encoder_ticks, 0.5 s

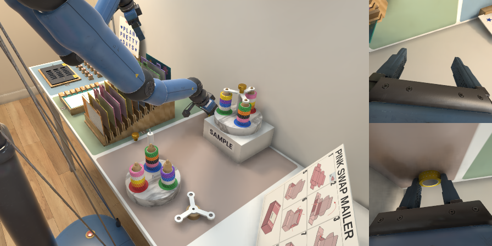R joints -18 29 42 -15 -37 24, 686 -59 880, 59 2 -81, -4 100 0, 42. L joints 15 20 115 0 -108 -40, 574 349 1166, 44 11 -89, 36 89 29, 94. Torso joints 832. Base. Camera -50 -795 1573, 50 64 -58, 79 -61 1
1848,2380,2530,1882,1621,2325,42,2222,2277,3352,2052,821,1592,94,832,0,0,2048

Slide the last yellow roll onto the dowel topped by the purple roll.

1803,2164,2916,1849,1427,2398,38,2222,2277,3350,2052,822,1592,94,832,0,0,2048
